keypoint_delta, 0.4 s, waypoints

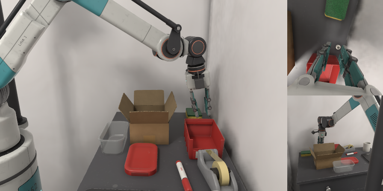R 224 331 876, 18 98 5, 98 -18 -8, 31. Camera 425, -1 29 96, 100 2 0

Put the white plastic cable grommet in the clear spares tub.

R527566504
